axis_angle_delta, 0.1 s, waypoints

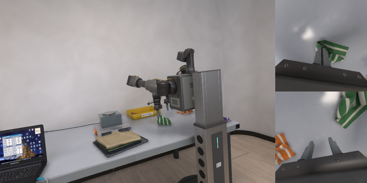R 498 -61 105, 0 0 -100, -12 99 0, 49. L 376 157 97, 0 0 -100, 74 -67 0, 3. Base. Camera -990 899 545, 92 -37 -12, -38 -92 -11

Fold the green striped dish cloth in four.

right position: 0.5 1.6 -0.5; rotation: 0.00 0.00 1.00 9.5
left position: -0.4 0.4 -0.3; gripper: 0.0
base: 0.0 0.0 0.0
